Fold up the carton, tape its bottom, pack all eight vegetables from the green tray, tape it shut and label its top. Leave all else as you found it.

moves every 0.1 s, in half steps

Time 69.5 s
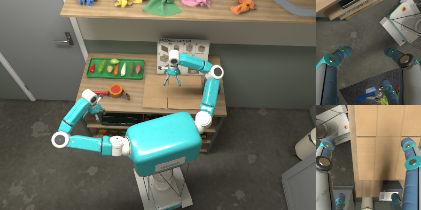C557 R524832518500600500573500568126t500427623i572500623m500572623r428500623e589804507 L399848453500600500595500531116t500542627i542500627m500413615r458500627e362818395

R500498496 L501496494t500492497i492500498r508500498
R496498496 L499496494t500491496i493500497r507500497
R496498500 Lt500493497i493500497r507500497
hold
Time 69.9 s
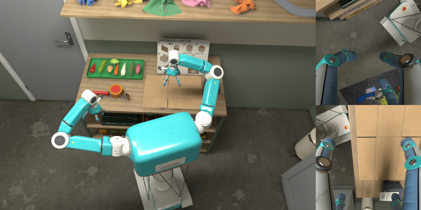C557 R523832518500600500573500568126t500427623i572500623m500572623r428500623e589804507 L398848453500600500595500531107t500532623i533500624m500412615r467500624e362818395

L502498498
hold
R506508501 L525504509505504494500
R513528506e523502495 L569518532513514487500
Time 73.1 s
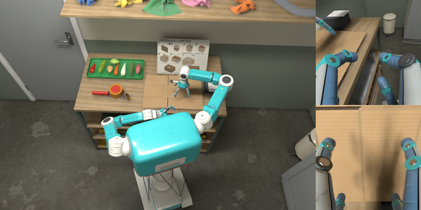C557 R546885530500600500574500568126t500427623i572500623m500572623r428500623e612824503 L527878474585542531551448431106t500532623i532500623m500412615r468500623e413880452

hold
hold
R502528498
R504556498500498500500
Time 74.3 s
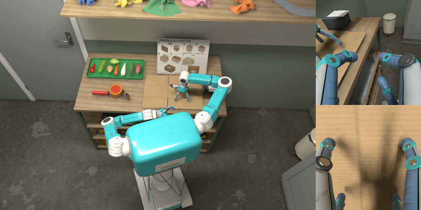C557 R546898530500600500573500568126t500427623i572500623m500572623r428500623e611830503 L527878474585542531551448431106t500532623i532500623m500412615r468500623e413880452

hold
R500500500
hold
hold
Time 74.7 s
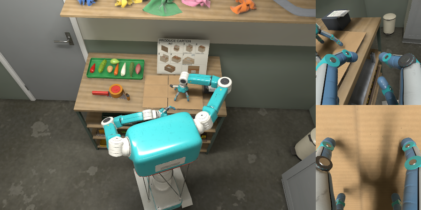C557 R546899530500600500573500568126t500427623i572500623m500572623r428500623e611831503 L527878474585542531551448431106t500532623i532500623m500412615r468500623e413880452

R500502498
R500508498
hold
hold
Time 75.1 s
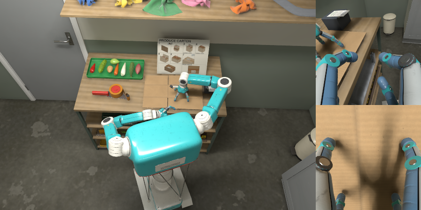C557 R546900530500600500573500568126t500427623i572500623m500572623r428500623e611832504 L527878474585542531551448431106t500532623i532500623m500412615r468500623e413880452

hold
hold
hold
R502496500
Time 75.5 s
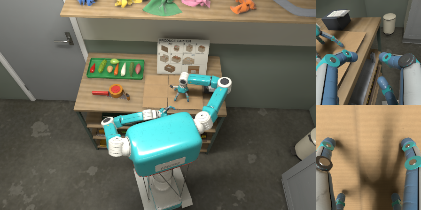C557 R546900530500600500573500568126t500427623i572500623m500572623r428500623e611832504 L527878474585542531551448431106t500532623i532500623m500412615r468500623e413880452

hold
hold
hold
R500500498
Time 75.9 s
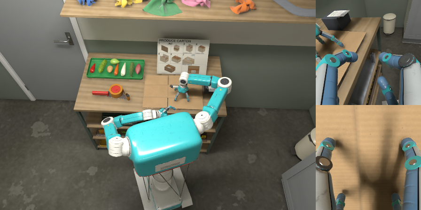C557 R546900530500600500573500568126t500427623i572500623m500572623r428500623e611832504 L527878474585542531551448431106t500532623i532500623m500412615r468500623e413880452

R500502498
R500502498
hold
hold
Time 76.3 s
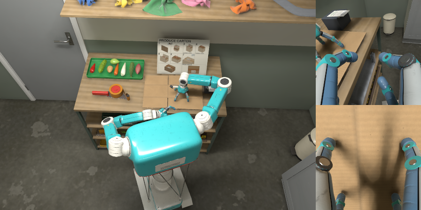C557 R546901530500600500573500568126t500427623i572500623m500572623r428500623e611832504 L527878474585542531551448431106t500532623i532500623m500412615r468500623e413880452

hold
R501500494500496500500
R502502486502494500500
R504500480502490500500
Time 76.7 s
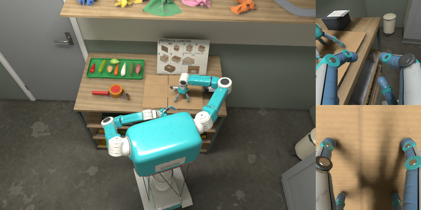C557 R547901529500600500571500571126t500427623i572500623m500572623r428500623e612832503 L527878474585542531551448431106t500532623i532500623m500412615r468500623e413880452

R505498476500488500500
R495498475500488500500
R480498478500488500500
R463498486500492500500
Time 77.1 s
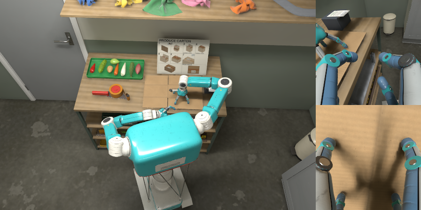C557 R545901524500600500565500576126t500427623i572500623m500572623r428500623e612832503 L527878474585542531551448431106t500532623i532500623m500412615r468500623e413880452

R451496492500496500500
R448496496
R452496499
R466498500
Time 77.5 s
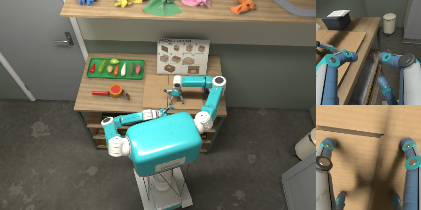C557 R533901524500600500563500577126t500427623i572500623m500572623r428500623e603834508 L526878474585542531551448431106t500532623i532500623m500412615r468500623e413880452

R482498500
hold
R498494498
R500478498
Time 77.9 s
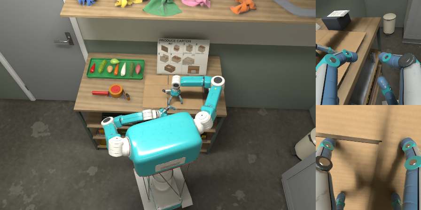C557 R532901524500600500563500577126t500427623i572500623m500572623r428500623e601835509 L527878474585542531551448431106t500532623i532500623m500412615r468500623e413880452

R500460502
R499454526
R496458550
R493460562
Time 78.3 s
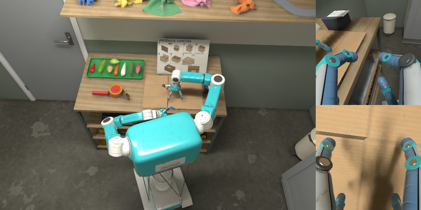C557 R531892531500600500563500577126t500427623i572500623m500572623r428500623e600831509 L527878474585542531551448431106t500532623i532500623m500412615r468500623e413880452

R493462558
R496474534
R499490510
hold
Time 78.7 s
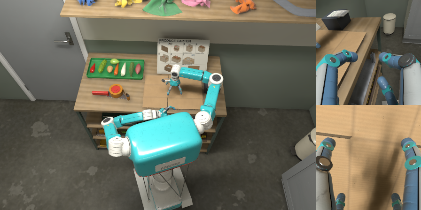C557 R531888538500600500563500577126t500427623i572500623m500572623r428500623e597829510 L527878474585542531551448431106t500532623i532500623m500412615r468500623e413880452

hold
R530506516500506500500 L511506525500510500500
R561512533500514500500 L520514553500520500500
R574516541500516500500e538498484 L525516567500522500500
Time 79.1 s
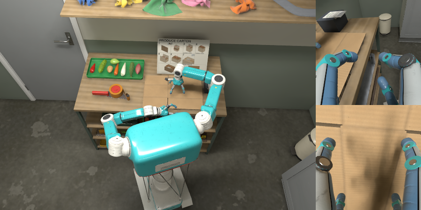C557 R539890542500600500568500573126t500427623i572500623m500572623r428500623e600830509 L530881481588542523544448427106t500532623i532500623m500412615r468500623e413875455

R566518536500514500500 L521516561500520500500
R542526521500510500500 L512524538500512498500e507462523
R517536506 L505534513
R502524498 L500526500
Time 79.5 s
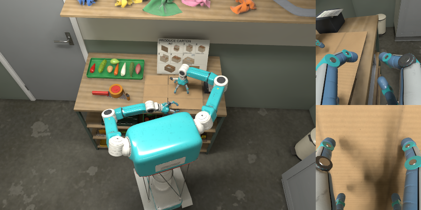C557 R546897546500600500572500569126t500427623i572500623m500572623r428500623e605832507 L532887488589542516538448424106t500532623i532500623m500412615r468500623e414867460

R498506498 L498508498
hold
hold
R500500498 L500500498
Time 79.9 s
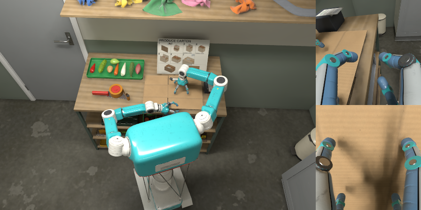C557 R546897546500600500572500569126t500427623i572500623m500572623r428500623e605832507 L532887488589542516538448424106t500532623i532500623m500412615r468500623e414868460

hold
R500500498 L500500498
hold
hold
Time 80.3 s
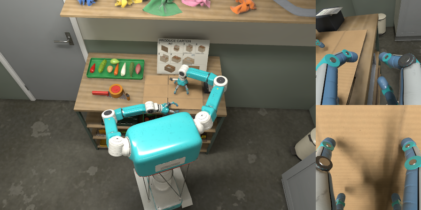C557 R546898546500600500572500569126t500427623i572500623m500572623r428500623e605832507 L532888488589542516538448424106t500532623i532500623m500412615r468500623e414868460

hold
R500500498 L502500498
R500502498
L500500498
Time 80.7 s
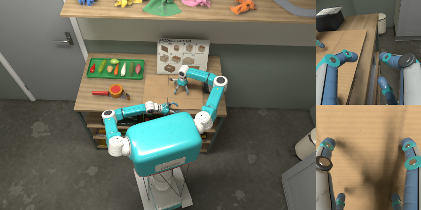C557 R546899546500600500572500569126t500427623i572500623m500572623r428500623e605833507 L532888488589542516538448424106t500532623i532500623m500412615r468500623e415868459

hold
hold
hold
R500500500 L500500498
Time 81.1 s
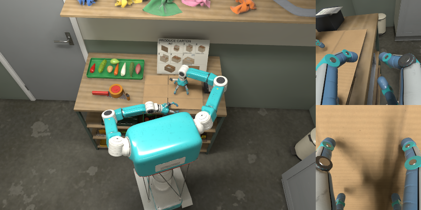C557 R546899546500600500572500569126t500427623i572500623m500572623r428500623e605833507 L532888488589542516538448424106t500532623i532500623m500412615r468500623e414868459

R500502500
L500500498
hold
hold
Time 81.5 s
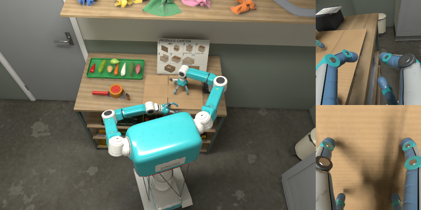C557 R546899546500600500572500569126t500427623i572500623m500572623r428500623e605833507 L532889488589542516538448424106t500532623i532500623m500412615r468500623e414869459

hold
R500506498
R500514498
R500516498
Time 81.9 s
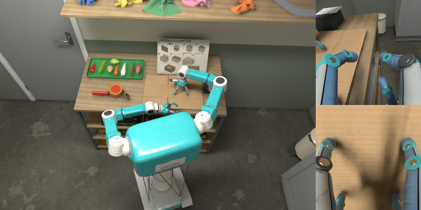C557 R546901546500600500572500569126t500427623i572500623m500572623r428500623e604834507 L532889488589542516538448424106t500532623i532500623m500412615r468500623e414869459

R500514498
hold
R502500498
hold
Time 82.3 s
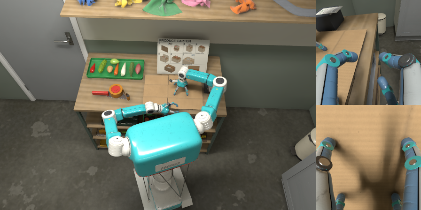C557 R546903546500600500572500569126t500427623i573500623m500573623r427500623e604835507 L532889488589542516538448424106t500532623i532500623m500412615r468500623e414869459

hold
R502504498
R502508498
hold
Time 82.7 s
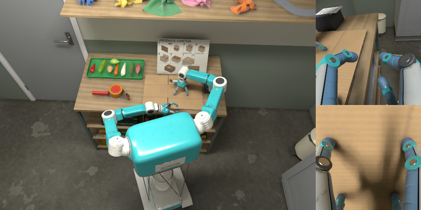C557 R546903546500600500572500569126t500427623i573500623m500573623r427500623e604835507 L532889488589542516538448424106t500532623i532500623m500412615r468500623e414869459

hold
R501506492500496498500
R500504486502494498500 L496498496500498500500
R499504478500490498500 L493496491500494502500
